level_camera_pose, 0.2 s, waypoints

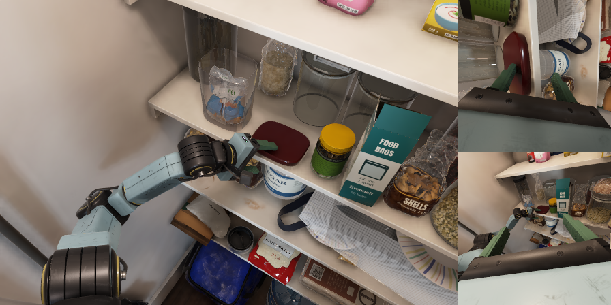R 156 331 14, -8 29 95, 100 5 7, 110. L 90 693 514, 73 56 39, -50 83 -27, 73. Camera 687, 1 79 61, 100 -1 0
R539583254492529595600505507110 L523673379573556539450583473073

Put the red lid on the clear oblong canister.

L521675376579545542460589478072
